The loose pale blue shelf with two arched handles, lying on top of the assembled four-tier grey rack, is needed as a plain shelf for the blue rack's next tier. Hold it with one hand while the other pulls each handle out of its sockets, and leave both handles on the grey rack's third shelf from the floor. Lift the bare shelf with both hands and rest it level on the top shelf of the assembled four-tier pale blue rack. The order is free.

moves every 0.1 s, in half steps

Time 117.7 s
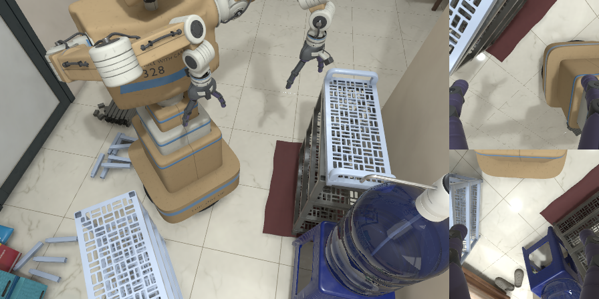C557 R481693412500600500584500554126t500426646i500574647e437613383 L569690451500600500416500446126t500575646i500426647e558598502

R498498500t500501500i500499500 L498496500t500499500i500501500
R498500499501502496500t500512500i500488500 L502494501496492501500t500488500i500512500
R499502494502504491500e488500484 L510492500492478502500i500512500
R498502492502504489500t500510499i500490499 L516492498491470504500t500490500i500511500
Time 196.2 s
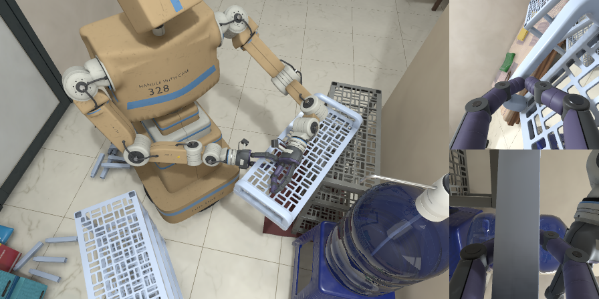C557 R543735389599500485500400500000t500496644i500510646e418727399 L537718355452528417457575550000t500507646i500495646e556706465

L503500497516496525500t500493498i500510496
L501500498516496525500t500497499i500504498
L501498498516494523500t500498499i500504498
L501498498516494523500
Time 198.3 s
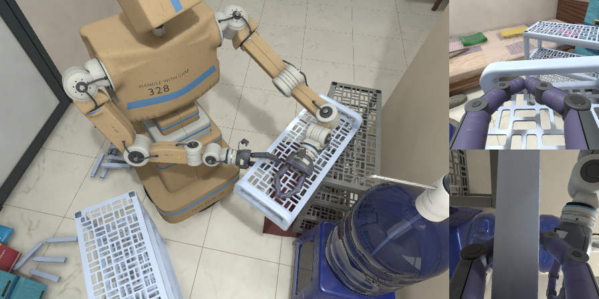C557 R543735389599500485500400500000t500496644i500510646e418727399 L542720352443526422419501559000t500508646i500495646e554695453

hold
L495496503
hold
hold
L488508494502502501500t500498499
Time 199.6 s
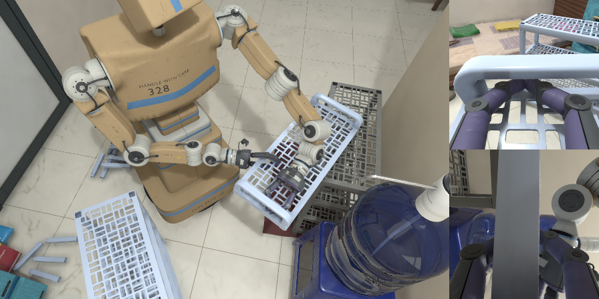C557 R543735389599500485500400500000t500496644i500510646e418727399 L533730342441529425421494561000t500508645i500495646e545685439

L476506477
L483502488
hold
L497496503
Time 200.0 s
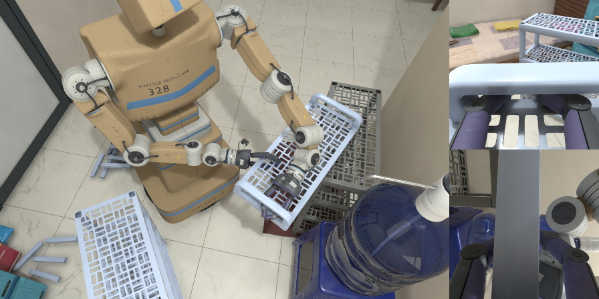C557 R543735389599500485500400499000t500496644i500510646e418727399 L531731338441529425421495561000t500508645i500495646e541686436

hold
hold
hold
hold
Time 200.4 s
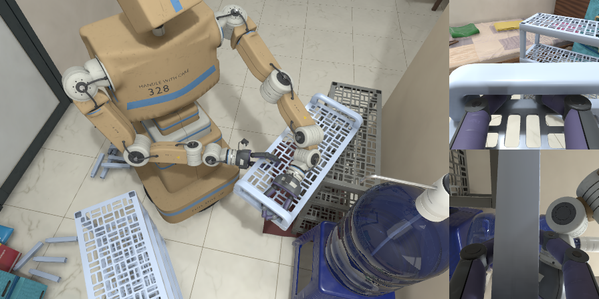C557 R543735389599500485500400500000t500496644i500510646e418727399 L531731338441529425420495560000t500508645i500495646e541686436

L496496507
hold
L496494507
Li500503499
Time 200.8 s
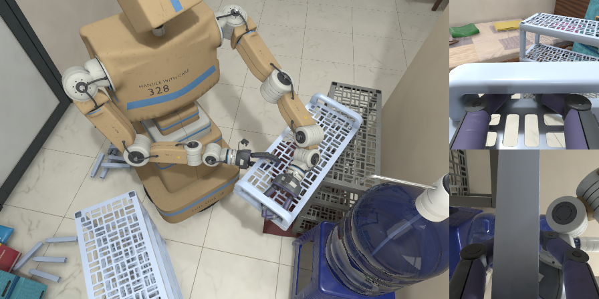C557 R543735389599500485500400500000t500496644i500510646e418727399 L531731338441529425420495560000t500508645i500495646e541686437

hold
hold
L497496505494504491500i500503498
L497496505486506483500
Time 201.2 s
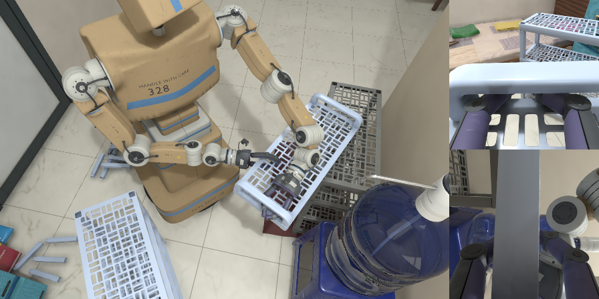C557 R543735389599500485500400500000t500496644i500510646e418727399 L531731338441529425420496560000t500508645i500495646e541686437

L495494505483508479500
L495494505485508481500
L495496505485508481500
L495496505483508479500
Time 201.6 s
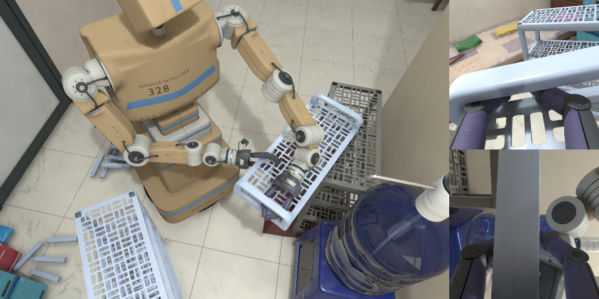C557 R543735389599500485500400500000t500496644i500510646e418727399 L531731338441529425425514565000t500508645i500495646e543686438

L495496505483508479500
L497496505485506481500t500497498i500505498
L495496505485508479500t500494497i500509496
L495494505485508479500t500491496i500514493
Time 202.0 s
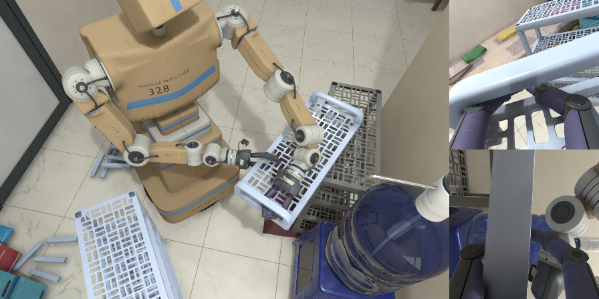C557 R543735389599500485500400500000t500495644i500510645e418727399 L530731339441529425433535566000t500508645i500495646e545687440

R498496500506500509500t500527482 L497494505488506482500t500485492i500522487
R498494500512500518500 L499498504488504484500t500476484i500535473
R498492500514500524500 L499498502488506484500t500472479i500540465
R498492500514500525500t500525484i500454465 L499500502485506481500t500473480i500539466
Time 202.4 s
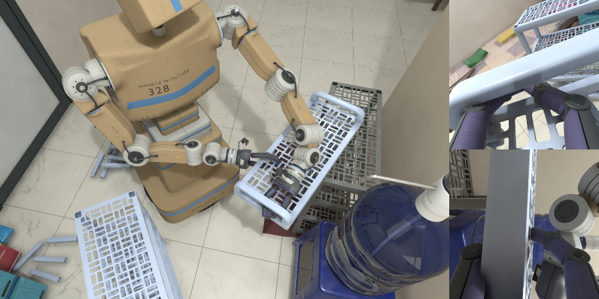C557 R543735389599503485502400495000t500497643i500512646e418727399 L530731339441529425436539566000t500506644i500496645e545687440

R498492500515498527500 L500500502482506477500t500475480i500538466
R500490502517498529500t500522486i500452463 L501502504480506476500i500537466
R500490500515498531500 L501504504478508476500t500477481
R500488500513498530500t500519489i500449461 L501506504476508475500t500478481i500536467
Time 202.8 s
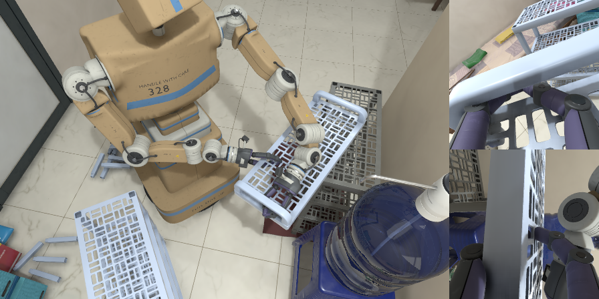C557 R543735389598513485511402486001t500500640i500518647e418727399 L530730339440531426438540567000t500505642i500496645e545686440

R501488498513498530500t500522485i500448463 L500506502476506475500t500479481i500535467
R501488498513496530500 L503506503476506475500
L503506503474506475500
Rt500520488i500445461
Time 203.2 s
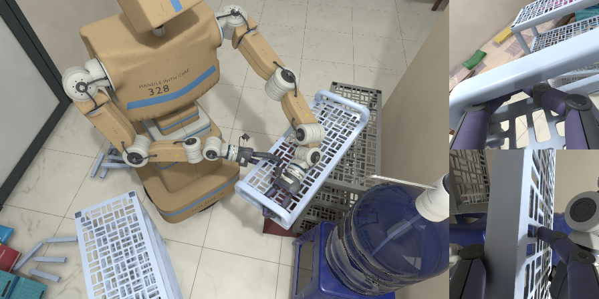C557 R543735390597519486516403481004t500501639i500522649e418727398 L530730339440532427440543568000t500504641i500496645e545686439

hold
hold
R503486495510496524500 L501508504474506477500
R503486495513496530500 L501508504472506476500
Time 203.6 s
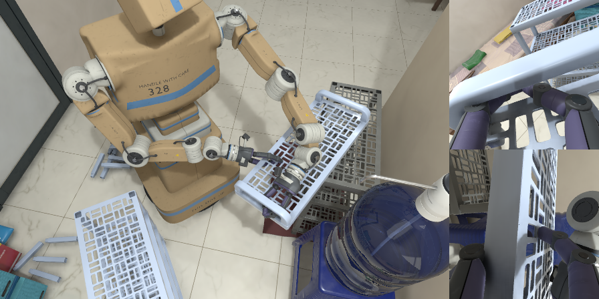C557 R543735390597521486518404480005t500501639i500522649e418726398 L530730339440532427441543568000t500504641i500496645e545686439

R501486496514496532500 L503508503471506474500
R501486496514496532500 L505510503469506474500
Rt500524483i500453467 Li500533470
R501492504506496515500 Lt500478484i500533471
